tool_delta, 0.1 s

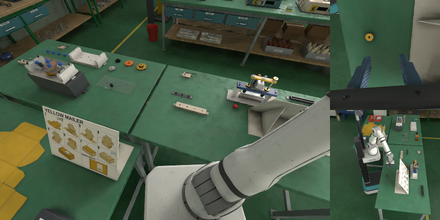R 575 564 264, 0 100 1, 26 -1 97, 46. Base. Head -2 53. Camera 764, 0 80 60, 100 0 0

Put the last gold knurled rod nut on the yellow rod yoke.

R497475558500499471500 B500500500 E500500
